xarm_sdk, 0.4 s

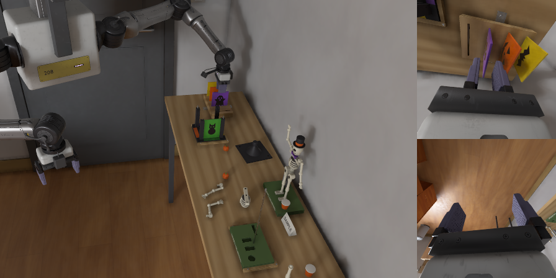R 578 -203 268, 0 0 -100, 0 100 0, 94. L 237 702 133, 0 0 -100, -93 37 0, 26. Base. Camera 1575 -401 1166, -62 49 -62, 57 82 7
right.set_servo_cartesian([578.4, -203.3, 267.8, -180.0, 0.0, 180.0])
right.set_gripper_position(850)
left.set_servo_cartesian([237.0, 702.3, 132.7, 179.9, -0.1, -111.8])
left.set_gripper_position(239)
base.move(0.0, 0.0, 0.0)

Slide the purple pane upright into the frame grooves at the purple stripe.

right.set_servo_cartesian([578.5, -203.4, 267.8, -180.0, 0.0, 180.0])
left.set_servo_cartesian([237.4, 702.3, 93.6, 179.9, -0.1, -111.8])
base.move(-0.1, -0.1, 0.0)
